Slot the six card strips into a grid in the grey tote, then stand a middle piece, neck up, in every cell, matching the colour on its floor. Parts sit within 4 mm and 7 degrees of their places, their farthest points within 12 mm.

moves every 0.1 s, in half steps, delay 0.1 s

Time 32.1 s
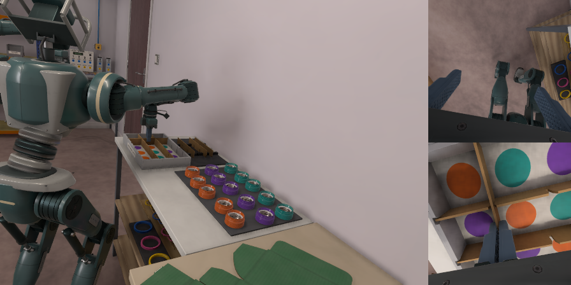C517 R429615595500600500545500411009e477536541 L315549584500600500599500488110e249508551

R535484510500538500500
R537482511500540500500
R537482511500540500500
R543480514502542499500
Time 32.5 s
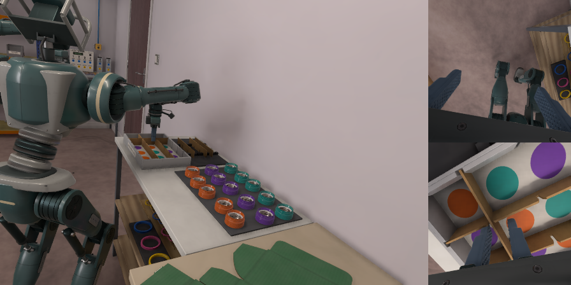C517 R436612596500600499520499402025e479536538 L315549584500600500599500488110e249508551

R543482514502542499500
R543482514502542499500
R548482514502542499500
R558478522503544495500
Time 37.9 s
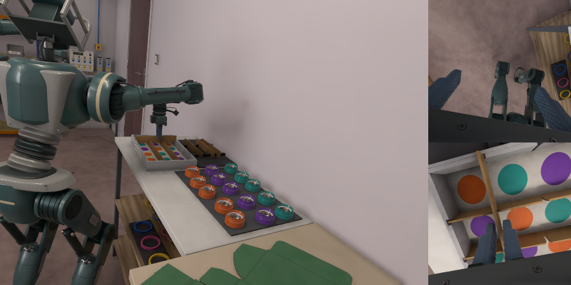C517 R441609594505600502543500410003e482536534 L315549584500600500599500488110e249508551

hold
hold
hold
R500508500498500504500
R499516498496500508500
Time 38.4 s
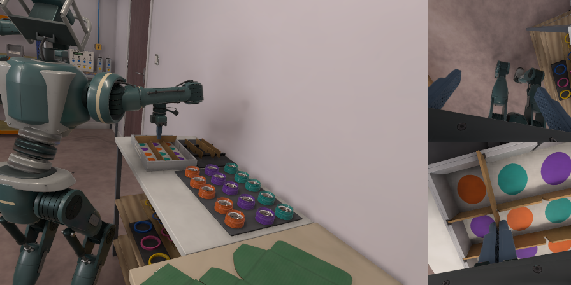C517 R441610594504600502543500410002e482536534 L315549584500600500599500488110e249508551

R499522498496500508500
R500524500e497500505
R502526499e497500505
R499524498e498504504
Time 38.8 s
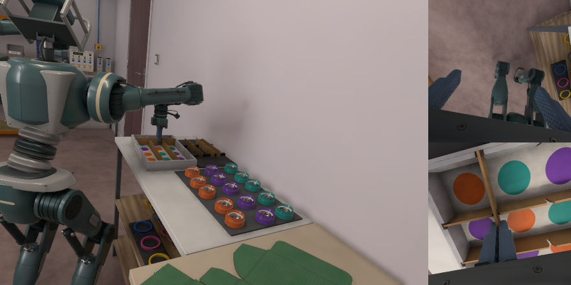C517 R441613594500600500543500410002e482536534 L315549584500600500599500488110e249508551

R500520497e500508503
hold
hold
hold
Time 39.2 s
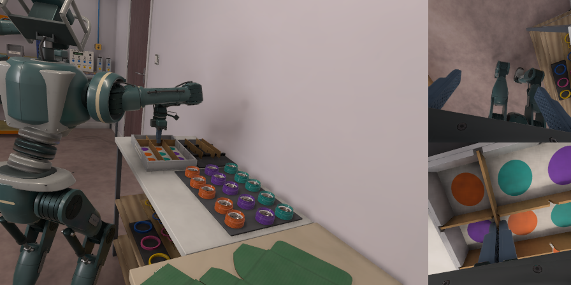C517 R441615594501600501543500410002e481537534 L315549584500600500599500488110e249508551

R502506499
R499504498
R493502501
R484502503497498503500
R475502505
R474504503500496503500
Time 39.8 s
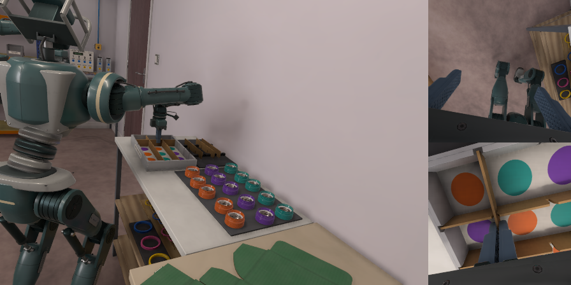C517 R440615594502600500544500410002e480537536 L315549584500600500599500488110e249508551

R474504503500496503500
R474502503
R475502505498498504500
R477502504498496504500
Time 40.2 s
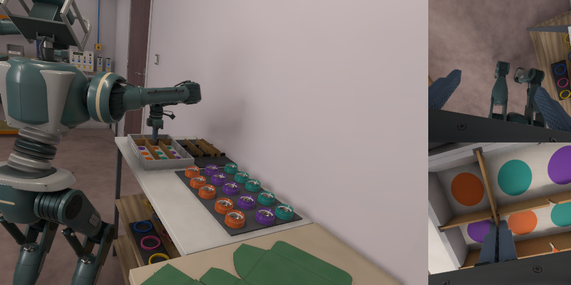C517 R435615595502600501546500411002e479537539 L315549584500600500599500488110e249508551

R477504504
R478504502
R486504501498498501500
hold
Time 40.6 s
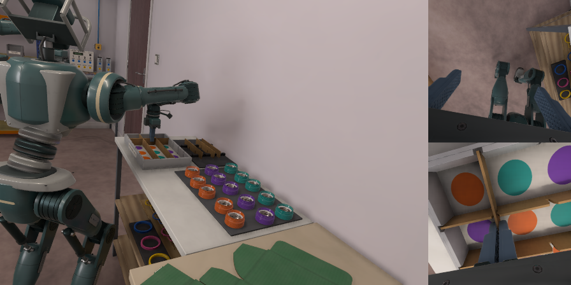C517 R431615596501600501548500412002e477537541 L315549584500600500599500488110e249508551

hold
R496504498500500503523
hold
R497502500
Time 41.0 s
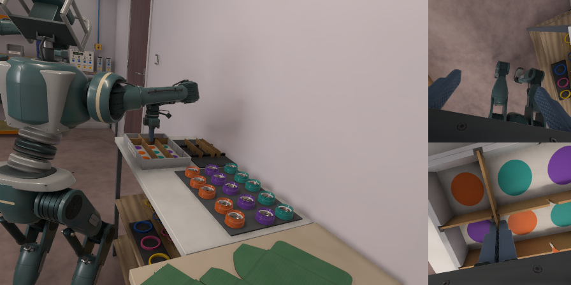C517 R431615596501600501548500412008e477537541 L315549584500600500599500488110e249508551

hold
hold
hold
R500498500
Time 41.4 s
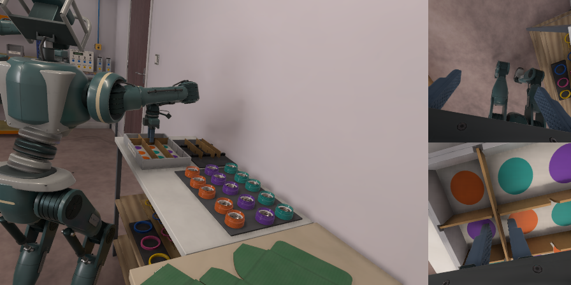C517 R430615596500600500548500412025e477537541 L315549584500600500599500488110e249508551

R500486500
R500468500
R503452500500502500500
R506444501500506500500
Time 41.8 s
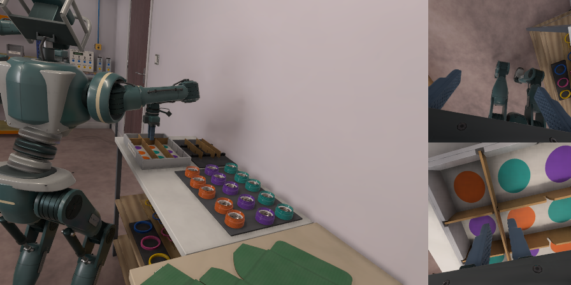C517 R431609596500600500548500412025e478535540 L315549584500600500599500488110e249508551

R519448505498518501500
R535458508500532500500
R543472508500538500500e507486484
R543482511500538500500
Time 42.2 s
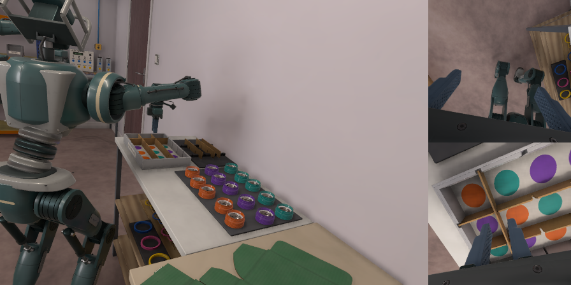C517 R437600597500600500530500405025e479532536 L315549584500600500599500488110e249508551

R543490511500538500500
R543494508500540500500
R543494508500540500500
R545496510500540500500
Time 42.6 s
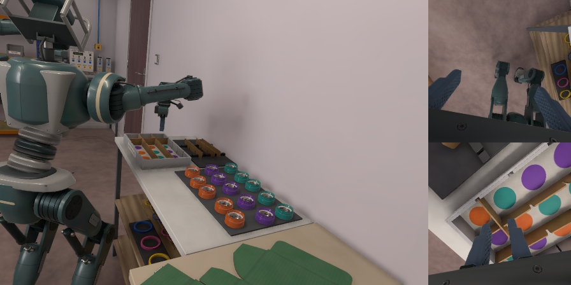C517 R446598599500600500502500400025e481532533 L315549584500600500599500488110e249508551

R542498510499538498500
R542500510499538498500
R543498508500538500500
R543498508500538500500
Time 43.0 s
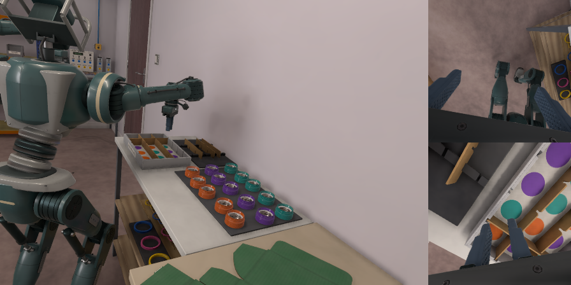C517 R455598602500600500474500403025e482532532 L315549584500600500599500488110e249508551

R542500510500538500500
R542500510502538499500
R543498508502538499500e502496496
R545498510500540500500e498494501
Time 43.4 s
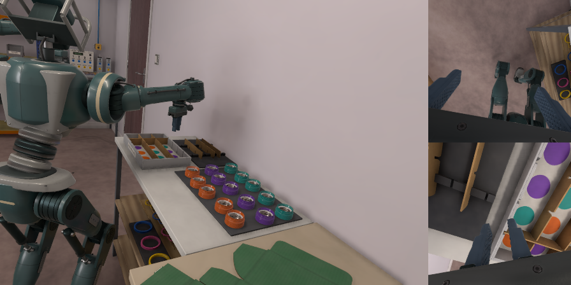C517 R464597603500600500448500415025e483533531 L315549584500600500599500488110e249508551

R543498511500540500500
R542500510500538500500
R542502510502538499500
R542504510502538499500
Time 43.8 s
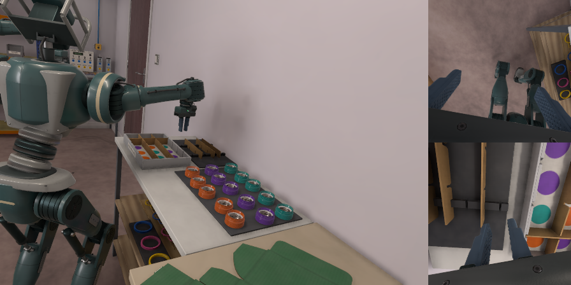C517 R473597606500600500426500433025e483533531 L315549584500600500599500488110e249508551

R539510509500534500500
R533516509500530500500
R524520506499522498500
R514522501499512498500
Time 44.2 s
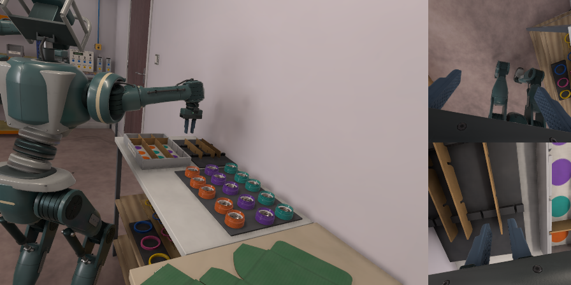C517 R480600607500600500413500451025e482534533 L315549584500600500599500488110e249508551

R506516501
hold
R500500500
hold
R502500496
